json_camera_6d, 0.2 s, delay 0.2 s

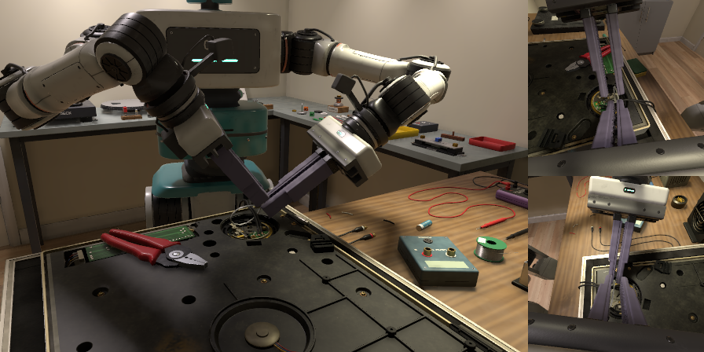R -13 24 578, 52 64 57, 32 47 -82, 16. L 9 45 601, -79 61 5, -32 -47 82, 5. Base. Camera 401, 1 -95 -32
{"right": {"position": [-0.013, 0.024, 0.578], "rotation": [0.791, -0.611, -0.043, 0.320, 0.472, -0.821], "gripper": 0.016}, "left": {"position": [0.009, 0.045, 0.601], "rotation": [-0.528, -0.633, -0.566, -0.318, -0.471, 0.823], "gripper": 0.005}, "base": [0.000, 0.000, 0.000]}

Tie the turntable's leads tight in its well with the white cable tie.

{"right": {"position": [-0.005, 0.031, 0.585], "rotation": [0.786, -0.617, -0.044, 0.321, 0.468, -0.824], "gripper": 0.016}, "left": {"position": [0.008, 0.045, 0.601], "rotation": [-0.528, -0.632, -0.568, -0.318, -0.473, 0.822], "gripper": 0.000}, "base": [0.000, 0.000, 0.000]}
